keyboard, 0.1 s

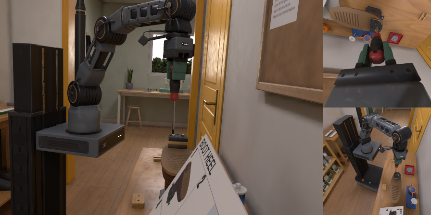R 42 14 769, 0 100 -1, -34 1 94, 31. Base. Camera 390, 1 14 99, 100 -5 0

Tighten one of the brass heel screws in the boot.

> s1 q11 x10
